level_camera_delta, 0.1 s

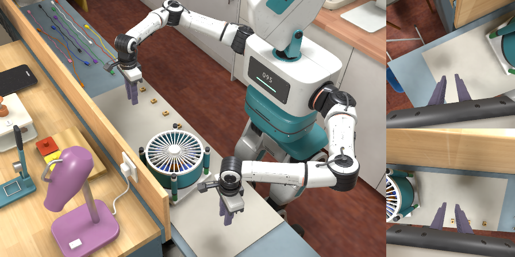R -234 1065 1181, 0 100 -1, -53 1 85, 27. L 115 1155 697, 0 100 0, -35 0 94, 27. Base. Camera 1272, 0 72 69, 100 -1 0

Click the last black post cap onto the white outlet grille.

R499500502501501500500 L500500500 B500500500
